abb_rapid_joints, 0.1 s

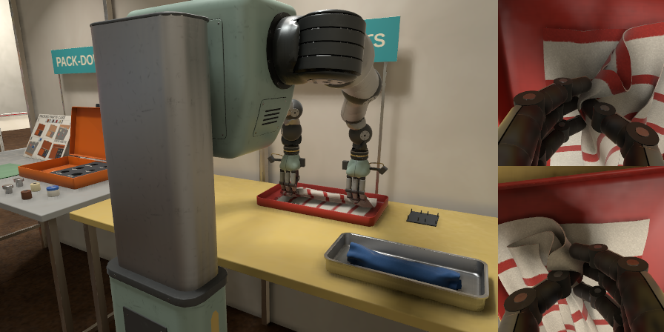R joints 81 -3 -124 28 -62 23 -51, 695 -119 851, 4 0 -100, -100 -1 -4, 0, tips 0 -9 145, 23 -2 144, 0 8 148, -23 -3 144. L joints 85 8 -118 52 -62 11 -41, 657 124 852, 5 1 -100, 100 1 5, 1, tips 0 10 145, 23 1 145, 0 -9 148, -23 0 144. Torso joints 808. Base. Camera -531 -471 1281, 81 54 -24, 55 -84 -2
T_ROB_R: MoveAbsJ [81.5,-2.7,-124.4,27.7,-62.0,23.3,-50.8], vmax, fine, tool0;
T_ROB_R: g_MoveTo 0.0;
T_ROB_R: Set_thumb [0.0,-8.7,145.0];
T_ROB_R: Set_index [23.0,-1.8,143.7];
T_ROB_R: Set_middle [0.0,7.8,147.7];
T_ROB_R: Set_ring [-23.0,-2.8,144.2];
T_ROB_L: MoveAbsJ [85.0,8.3,-118.0,52.0,-62.2,10.6,-41.3], vmax, fine, tool0;
T_ROB_L: g_MoveTo 0.6;
T_ROB_L: Set_thumb [0.0,9.7,145.2];
T_ROB_L: Set_index [23.0,0.7,144.7];
T_ROB_L: Set_middle [0.0,-8.5,148.2];
T_ROB_L: Set_ring [-23.0,0.3,144.4];
Set_torso [807.5];
Set_base [0.0,0.0,0.0];

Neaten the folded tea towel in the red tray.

T_ROB_R: MoveAbsJ [82.0,-1.7,-123.3,30.0,-62.4,21.5,-50.5], vmax, fine, tool0;
T_ROB_R: g_MoveTo 0.2;
T_ROB_R: Set_thumb [0.0,6.0,137.6];
T_ROB_R: Set_index [23.0,-3.8,143.5];
T_ROB_R: Set_middle [0.0,-4.3,142.9];
T_ROB_R: Set_ring [-23.0,-5.5,142.7];
T_ROB_L: MoveAbsJ [85.2,9.1,-117.6,53.1,-62.0,9.8,-40.6], vmax, fine, tool0;
T_ROB_L: g_MoveTo 0.0;
T_ROB_L: Set_thumb [0.0,-5.9,137.5];
T_ROB_L: Set_index [23.0,3.9,143.4];
T_ROB_L: Set_middle [0.0,4.2,143.1];
T_ROB_L: Set_ring [-23.0,3.1,143.5];
Set_base [0.0,-0.1,0.0];
